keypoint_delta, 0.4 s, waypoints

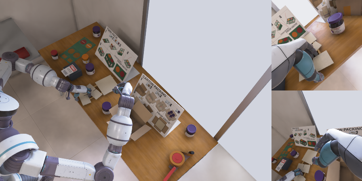R -59 1470 951, -60 66 45, 68 14 72, 27, tips 21 34 153, 30 81 154, 6 82 155. L -344 1795 1065, 1 100 1, -90 1 -44, 78, tips 21 -9 153, 30 -107 154, 6 -107 155. Base. Camera 1828, 4 84 54, 100 -5 0

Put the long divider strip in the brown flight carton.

R500500500497499497503500504t500500500i500500500m500499499 L498502499503499501495501498t500501500i500500500m500501499 B500500500
